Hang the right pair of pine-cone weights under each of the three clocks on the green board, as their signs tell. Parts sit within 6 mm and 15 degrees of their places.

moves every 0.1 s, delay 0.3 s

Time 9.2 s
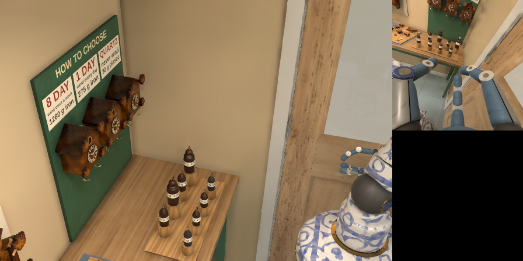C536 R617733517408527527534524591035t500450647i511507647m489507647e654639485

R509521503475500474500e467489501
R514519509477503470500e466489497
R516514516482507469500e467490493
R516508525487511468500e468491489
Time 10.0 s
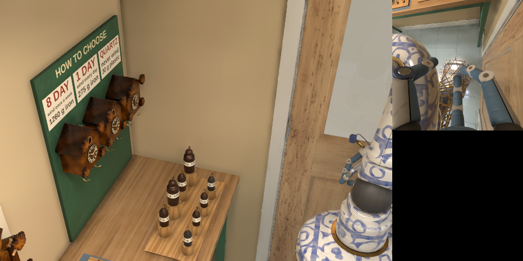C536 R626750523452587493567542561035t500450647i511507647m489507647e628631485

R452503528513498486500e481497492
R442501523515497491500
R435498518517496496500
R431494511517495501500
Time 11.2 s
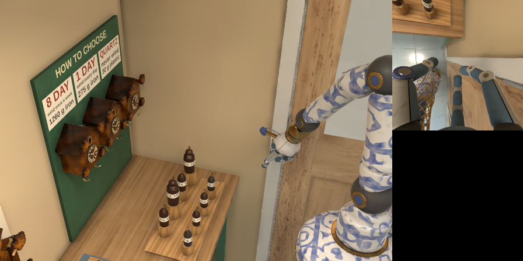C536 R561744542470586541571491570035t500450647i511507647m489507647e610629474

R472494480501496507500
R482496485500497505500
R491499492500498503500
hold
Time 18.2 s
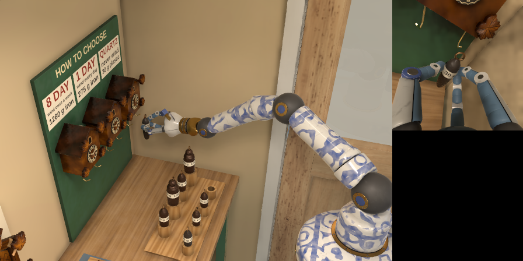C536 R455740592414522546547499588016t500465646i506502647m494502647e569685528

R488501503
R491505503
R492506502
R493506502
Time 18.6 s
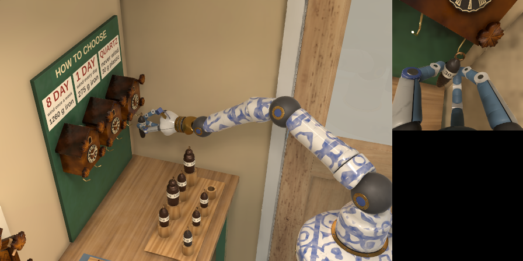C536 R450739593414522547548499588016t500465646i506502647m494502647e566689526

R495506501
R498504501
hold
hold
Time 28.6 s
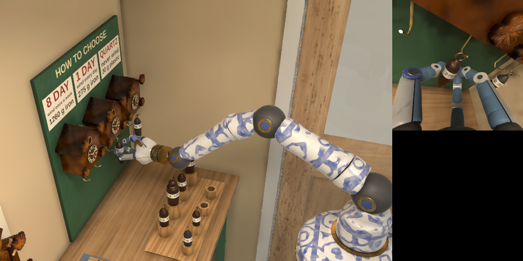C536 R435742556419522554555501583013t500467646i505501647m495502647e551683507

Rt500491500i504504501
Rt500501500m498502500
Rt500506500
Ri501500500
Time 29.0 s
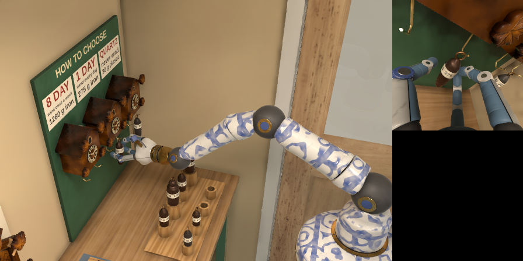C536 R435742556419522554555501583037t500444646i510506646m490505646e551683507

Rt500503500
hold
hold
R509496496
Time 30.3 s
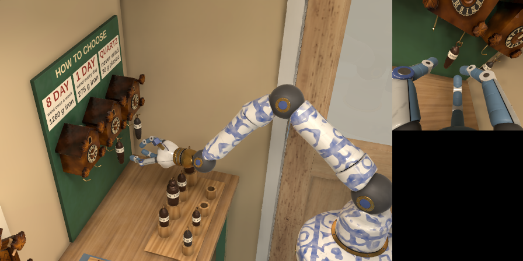C536 R458737542416522550551501586036t500450646i512507647m488507646e565661506

R543498467500496500500
R544501467500496500500
R541511469500497500500
R539523472500496500500
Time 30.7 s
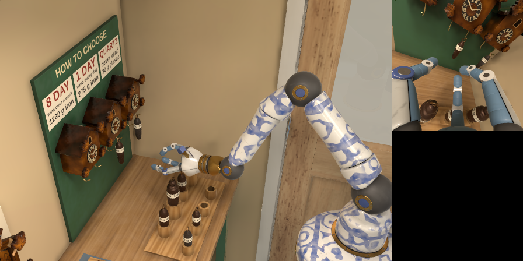C536 R477735528413522544546500589036t500450646i512507647m488507646e574651502

R535534476500496500500
R531540480500497500500
R527546483501497500500
R524549486501497500500
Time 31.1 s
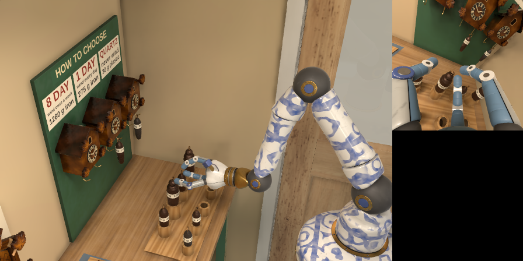C536 R494741515411522539540500591036t500450646i512507647m488507646e573653504

R521549489
R517545491500498501500
R513537494500498500500
R509525497
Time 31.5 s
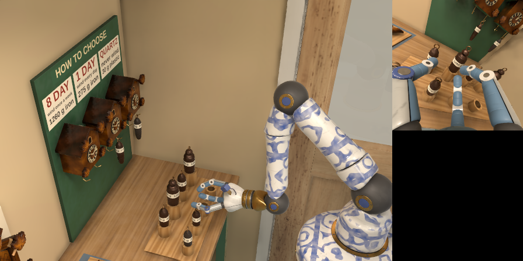C536 R505761508409521536537499593036t500450646i512507647m488507646e560674513

R504513498500499500500
R501504499e496505497
hold
hold
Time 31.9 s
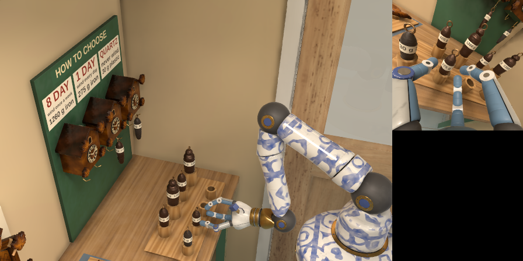C536 R510775506408521534535500594036t500450646i512507647m488507646e556688516

R493501502500502500500t500503500i497499500m502499500
R487503503499504500500t500505500i496498500m504498500
R484503503499504500500t500505500i496498500
R485503503499504500500t500505500i495497500m504498500
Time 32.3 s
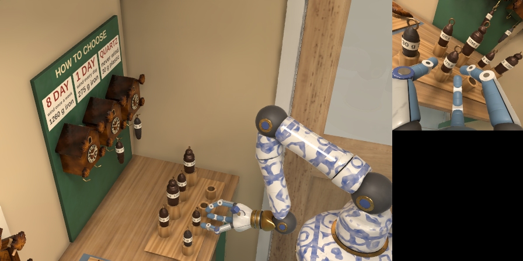C536 R510775506408521534535500594036t500450646i512507647m488507646e555688515

R489502502t500505500i495497500m504497500
R492501501500502500500t500505500m504497500
R496500500t500505500m504498500
Rt500505500i497499499
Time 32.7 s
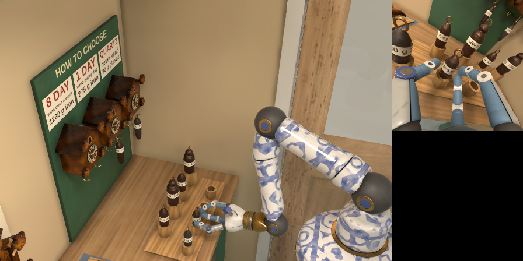C536 R503776507410521539540501592025t500456646i507504647m492505647e554689514

Rt500505500
Rt500505500
Rt500505500
Rt500504499i492496495m509496495
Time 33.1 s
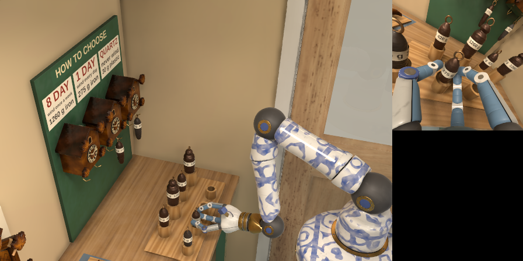C536 R502777507411521540541501591019t500462647i507503648m493503648e553689514

Rt500513496i481490487m519489487
Rt500521492i472485477m528484477
Rt500523491i470484475m530483474
Rt500523491i470484475m530484474
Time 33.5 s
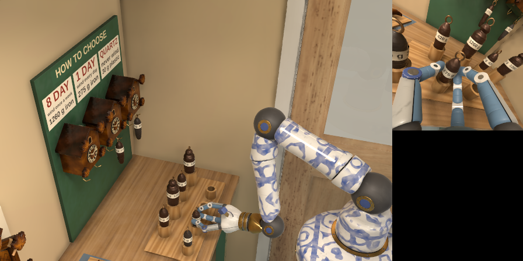C536 R502776507411521540541501591016t500465647i506502647m494503648e553689514

R500498500i470485475m530484474
R500490500
R500479500
R500467500
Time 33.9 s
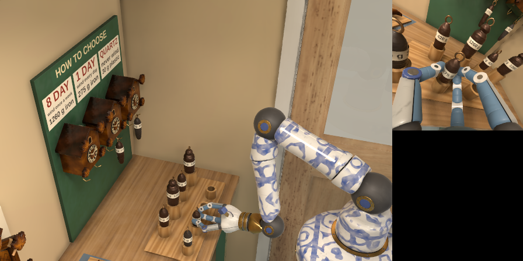C536 R502776507411521540541501591013t500466646i505501647m495501647e553689514

R497458501
R488453504500498500500
R478453506499495500500
R471455510499494500500
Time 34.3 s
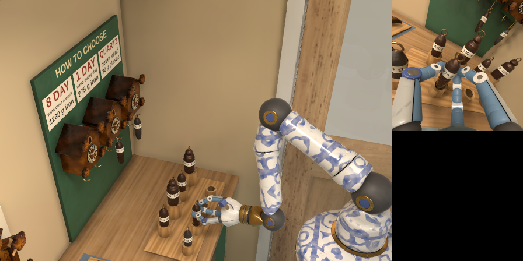C536 R501764508411521540541501591013t500466646i505501646m495501647e559675512

R467458512500494500500
R463461515500494500500
R459466517500493500500
R457474520499493500500
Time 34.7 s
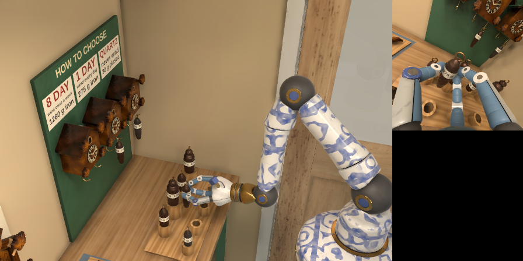C536 R490745511408522533534501594013t500466646i505501646m495501647e571656506

R454482522499493500500
R452491525499494500500
R452499526500494500500
R454506526500495501500
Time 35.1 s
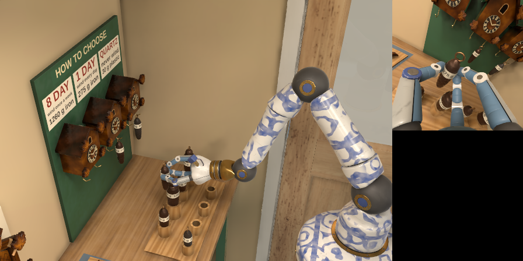C536 R472734519406523524525501597013t500466646i505501646m495501647e575652505

R454510527500495501500
R456513526499496500500
R460514523499496500500
R469513517
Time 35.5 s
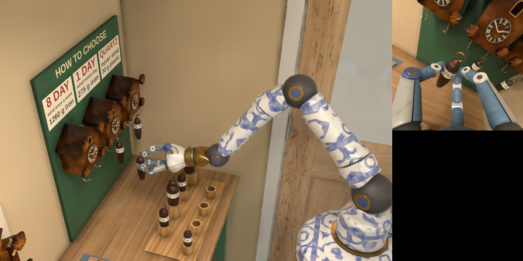C536 R451735530404523517517500599013t500466646i505501646m495501647e569664513

R480510513500498501500
R490505506
hold
R500501499
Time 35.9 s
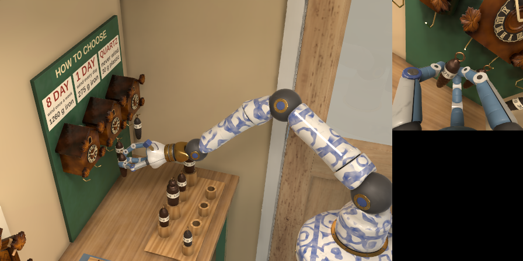C536 R437740538403523512513501599013t500466646i505501646m495501647e563679519

hold
hold
hold
R495496501500499499500
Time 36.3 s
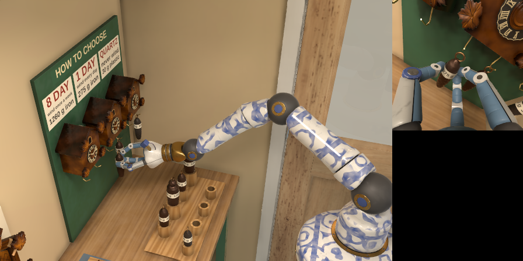C536 R437740538403523512513501599013t500466646i505501646m495501647e563680520

R489493503501499498500
R486495505
R488500504
R490504503
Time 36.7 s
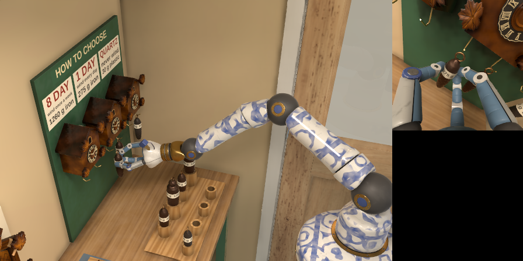C536 R434739539404524511512500599013t500466646i505501646m495501647e562681520

R492505503
R494507502e494510498
R497506501
R499503500
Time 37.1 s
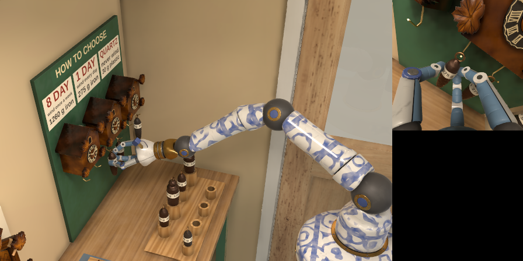C536 R429741540404524512512500599013t500466646i505501646m495501647e559687519

R500502500
hold
R500502500
Rt500502499i485494490m515493489
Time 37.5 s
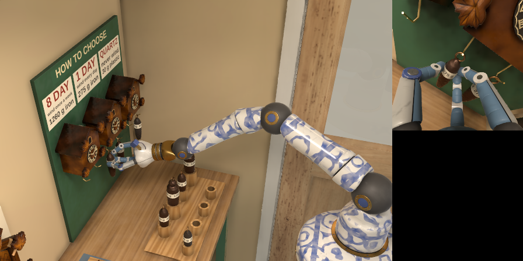C536 R428742541404524512512500599013t500466646i505501647m495501647e558688519

Rt500478501i505505500m494505500
Rt500476501
R500502499t500477500i505506500
Rt500487499i504504501m496503501
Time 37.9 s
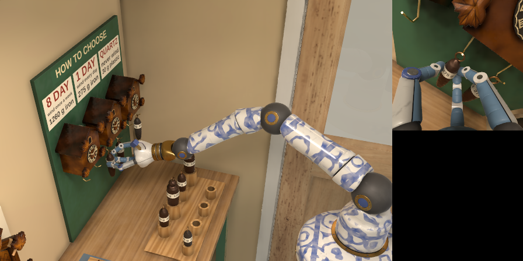C536 R428742541404524512512500599018t500461646i506500646m494501646e558689519

Rt500499499m498501500
Rt500504500
hold
hold
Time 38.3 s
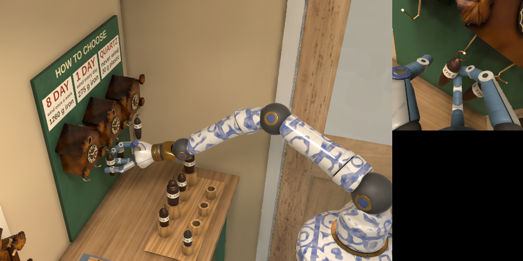C536 R428742541404524512512500599042t500439646i511506647m489506647e558689519

hold
R509497500
R520493500
R532490499
R540489497501501500500
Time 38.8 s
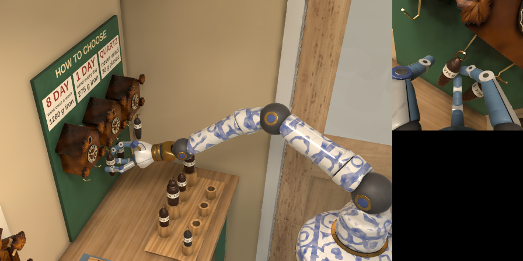C536 R429742541404524511512500599039t500443647i511507647m489506647e559687519

R546489492503504501500
R549491489504507502500
R551495488505508502500
R552498488505507502500
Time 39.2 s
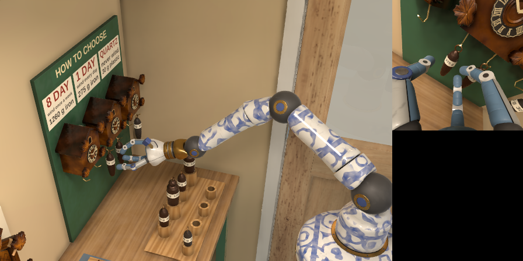C536 R443738540404524513513499599039t500444647i511507647m488506647e568672519

R551500486504507502500
R550503484504507502500
R548511483505507502500
R544520483505508502500
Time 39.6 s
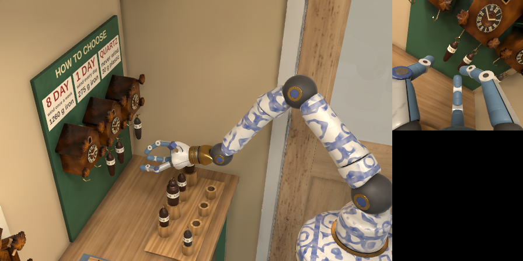C536 R465737535405519525524493597039t500444647i511507647m488506647e574660513

R534530485505508502500
R524537486504507502500
R514533490503505502500
R507524494502504501500
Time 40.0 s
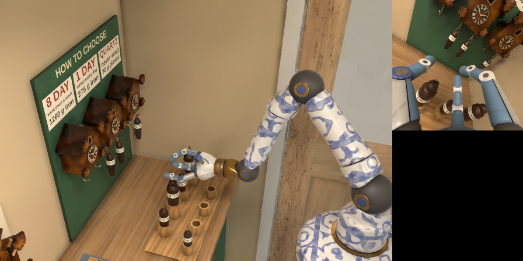C536 R485742528408514536534488593039t500444647i511507647m488506647e572661513

R503513497
R501504499501501500500
R500500500
hold
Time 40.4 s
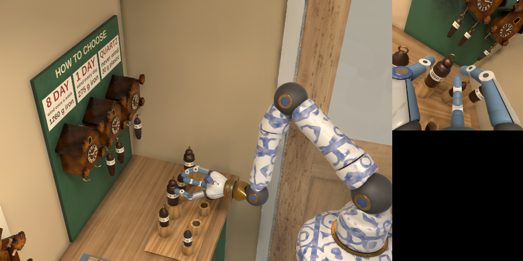C536 R490754525410511543541485590039t500444647i511507647m488506647e565672516

hold
hold
R493501502t500506500i495497500m505498500
R487502504499500500500
R484502505t500506500i495497500m505497500
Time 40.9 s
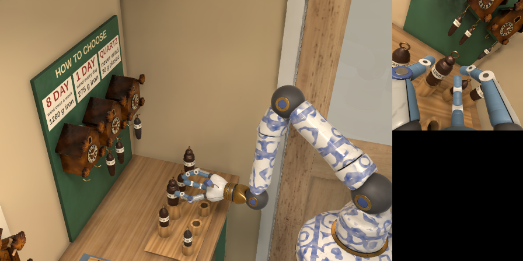C536 R490755525410511543541484590039t500444647i511507647m488506647e565672516

R486501505t500505500i495497499m505497500
R489501503t500505500
R493501502t500505500
R497501501t500505500
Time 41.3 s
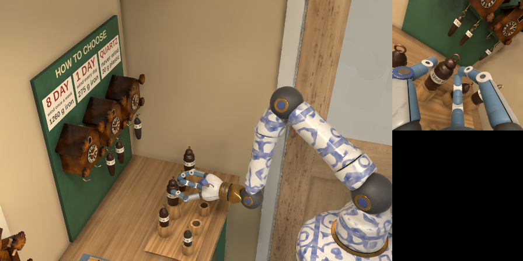C536 R485756526410511543541485590029t500450647i507504647m493504647e564673516

R499500500t500505500
Rt500505500
Rt500505500
Rt500505500
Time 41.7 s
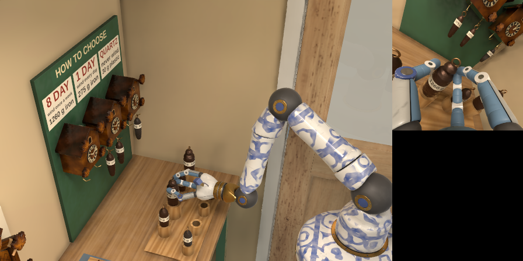C536 R482756527410511543541485590023t500456647i507503648m494503648e563674516

Rt500505500
Rt500503499i494497496m507497496
Rt500509497i486493491m515492490
Rt500515495i479489485m522488484
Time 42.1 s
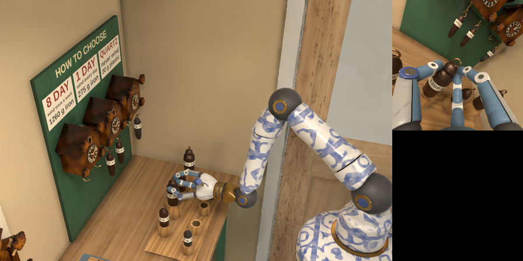C536 R482756527410511543541485590020t500461647i507503648m494503648e563674515

Rt500516495i477488483m523488483
Rt500517495i475488481m525488481
R500501500500500500500t500519494i473487479m527487479
Rt500521493i471486476m529486476
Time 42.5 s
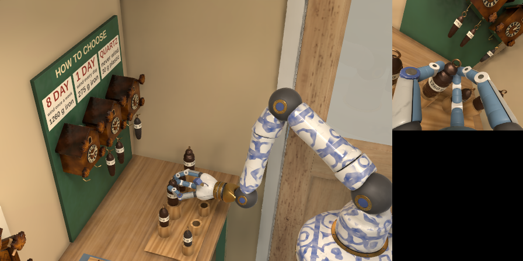C536 R482756527410511543541485590015t500465645i506501646m495500646e563674515

hold
R500500500t500522492i470485475m530486475
R500497500
R500493500
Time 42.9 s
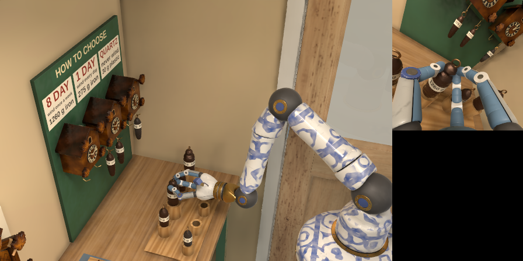C536 R482756527410511543541485590014t500465646i506501646m496500646e563674516

R500486500t500520493i473487478m528487478
R500478500t500522492i471486476m530486475
R500468500
R500461499
